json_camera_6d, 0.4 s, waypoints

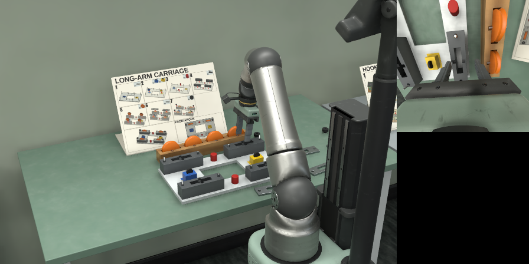R 165 10 1924, -9 91 40, -40 -41 82, 56. Base. Camera 959, -3 -89 -45
{"arm": {"position": [0.165, 0.010, 1.924], "rotation": [-0.912, 0.087, -0.400, -0.399, -0.405, 0.823], "gripper": 0.056}, "base": [0.000, 0.000, 0.000]}

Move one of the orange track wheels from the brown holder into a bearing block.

{"arm": {"position": [0.146, -0.044, 1.975], "rotation": [-0.911, 0.190, -0.366, -0.412, -0.398, 0.820], "gripper": 0.026}, "base": [0.000, 0.000, 0.000]}
